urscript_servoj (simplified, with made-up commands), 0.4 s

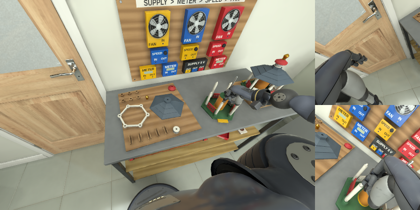R joints 86 123 -106 117 109 -19 -25, 357 -527 145, 31 8 -95, 95 0 31, 0, tips 21 44 80, 18 45 124, 6 44 75, -10 40 66, -22 39 59. L joints 90 87 -64 131 82 -83 44, 420 340 312, 0 0 -100, -100 0 0, 96, tips 15 12 123, 21 -106 124, 4 -106 125, -13 -107 122, -28 -104 102. Torso joints 708. Base. Camera 120 -31 596, 60 -27 -76, -41 -91 0
right: servoj([1.4995, 2.1428, -1.8455, 2.0397, 1.9012, -0.3290, -0.4301])
right: rq_move(255)
right: set_thumb([0.021, 0.044, 0.080])
right: set_index([0.018, 0.045, 0.124])
right: set_middle([0.006, 0.044, 0.075])
right: set_ring([-0.010, 0.040, 0.066])
right: set_little([-0.022, 0.039, 0.059])
left: servoj([1.5795, 1.5211, -1.1187, 2.2855, 1.4271, -1.4517, 0.7665])
left: rq_move(0)
left: set_thumb([0.015, 0.012, 0.123])
left: set_index([0.021, -0.106, 0.124])
left: set_middle([0.004, -0.106, 0.125])
left: set_ring([-0.013, -0.107, 0.122])
left: set_little([-0.028, -0.104, 0.102])
set_torso([0.708])
set_base([0.000, 0.000, 0.0000])

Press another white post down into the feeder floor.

right: servoj([1.5703, 2.1714, -1.8230, 2.0120, 1.9802, -0.4472, -0.5308])
right: set_thumb([0.022, 0.044, 0.081])
right: set_index([0.017, 0.049, 0.124])
right: set_middle([0.006, 0.043, 0.075])
right: set_ring([-0.010, 0.039, 0.067])
left: servoj([1.5797, 1.5222, -1.1182, 2.2867, 1.4277, -1.4518, 0.7667])
set_base([0.000, 0.000, -0.0003])
